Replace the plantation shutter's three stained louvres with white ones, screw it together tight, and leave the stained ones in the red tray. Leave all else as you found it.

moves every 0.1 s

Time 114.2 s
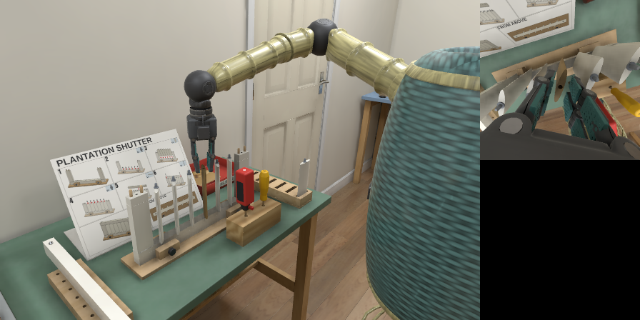C523 R471597475499600500598501521026e567510542

R500518500
R500514499
R500509500
R500503500
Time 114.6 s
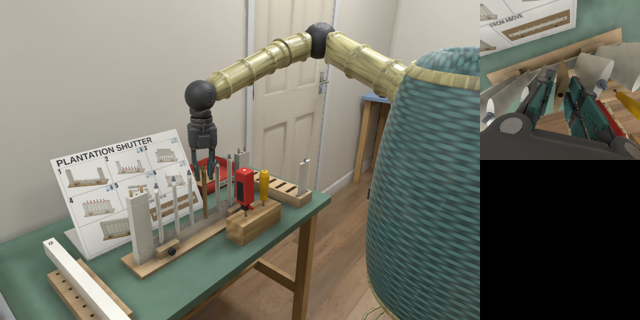C523 R471603475499600500598501521026e565513542

hold
R500499500500499500474
hold
hold
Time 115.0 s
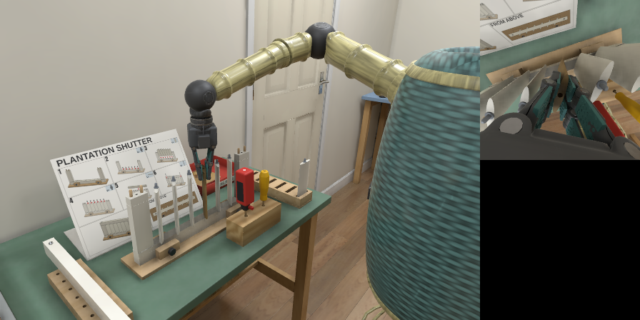C523 R471603475499600500598501522011e565513542

hold
hold
hold
R500494499
R500487499
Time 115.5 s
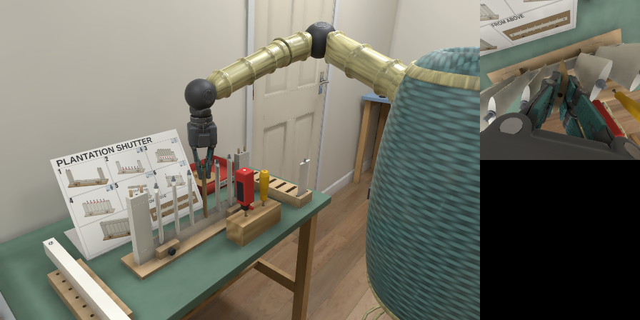C523 R471601475499600500598501521011e565512542

R500480499
R500474500e506491500
R500463500e508488500
R500453500
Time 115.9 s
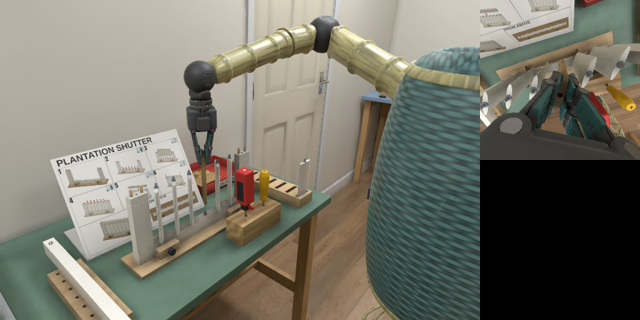C523 R471587476499600500598501521011e568508542

R500448499
R500447499
R500447499499498501500
R499447500498496503500e513486499
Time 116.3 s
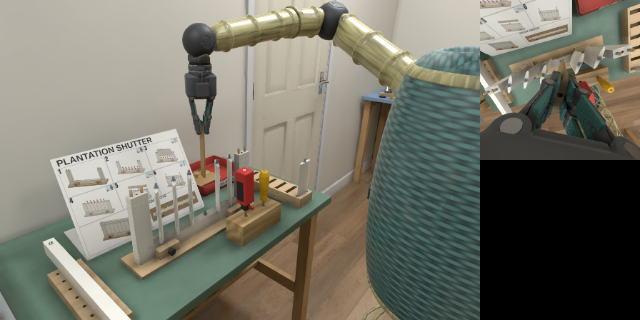C523 R471564475497600499597503523011e573498540

R499447503497495504500e515490502
R500451509497493505500e517492504
R499466524496492506500
R500484539496492506500
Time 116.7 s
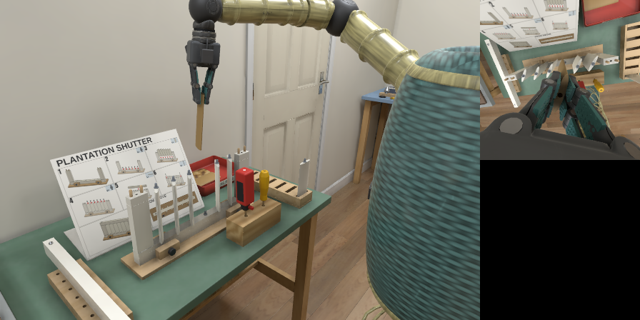C523 R471546482490599493594512533011e581495542

R500500550496493505500
R500510552497493505500
R500513551498493505500
R500513550498494505500e523526516
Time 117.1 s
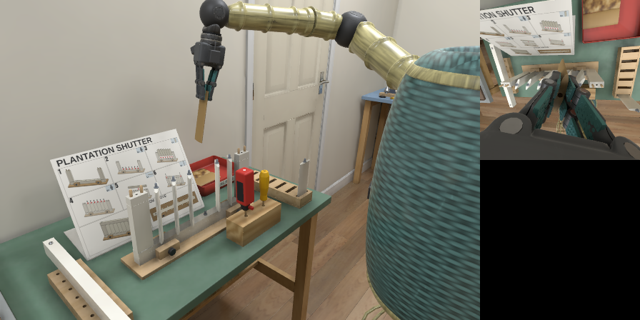C523 R471550505483598487588521543011e592504550

R500514550498494505500
R500515551497494505500
R500518549497494506500
R501522546497493506500
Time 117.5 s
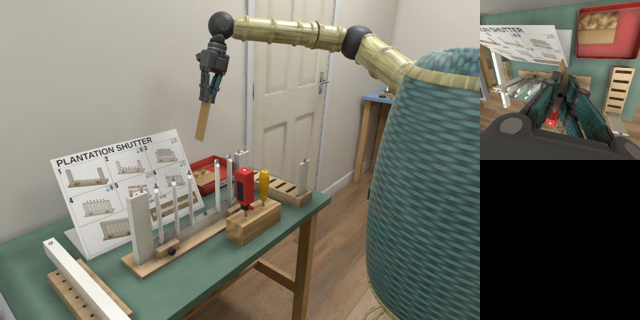C523 R471557527477595481582530550011e601515555

R501528543498492506500
R501534540497493506500
R501539533497493506500
R501543527497492506500e511530507
